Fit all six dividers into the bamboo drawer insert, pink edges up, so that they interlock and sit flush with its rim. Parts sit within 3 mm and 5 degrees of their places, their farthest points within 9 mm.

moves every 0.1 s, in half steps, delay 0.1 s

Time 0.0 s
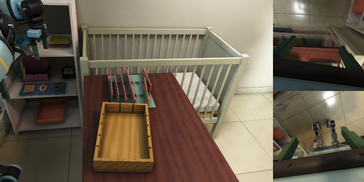C536 R404615406500600501500501400110e405596337 L395625494500600501500499600110e329590529

hold
R500494500 L500494500e507506510
R497480500e497484503 L497482500e518508519
R497466500e493468502 L497466500e521498522
R499454501e490456502 L499454501e519484515
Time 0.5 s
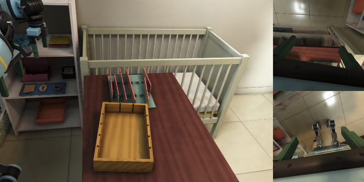C536 R404610406500600501500501400110e404592337 L394621494501600501500499600110e332591532

R500448500e489454503 L500448500e514474508
R500454500e490458502 L501454499e509470505
R500462500e493462499 L500462500e506470505
R501462499e493460499 L501462501e504468504
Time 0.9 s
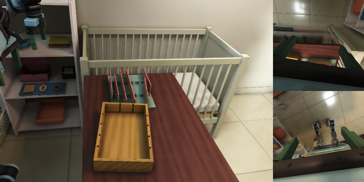C536 R403600406500600501500501400110e402583338 L394611494500600501500499600110e334584533

R503464500e494462497 L503464500e507470504
R503474500e498468496 L501474499e507474507
Le504488507
L501500501
